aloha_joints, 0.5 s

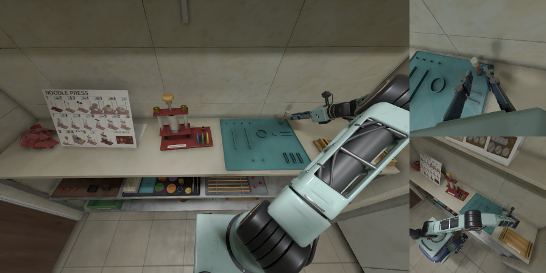R joints 51 51 4 72 50 58 -107, 607 -362 95, 62 35 -71, 50 -87 1, 32. Torso joints 282. Base. Camera -2 136 615, 65 1 -76, 2 -100 0
[0.894, 0.894, 0.078, 1.260, 0.873, 1.009, -1.871, 0.23, 0.282, 0.000, 0.000, 0.000]

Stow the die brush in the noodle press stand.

[0.862, 0.951, 0.092, 1.238, 0.884, 0.956, -1.875, 0.23, 0.282, 0.000, 0.000, 0.000]
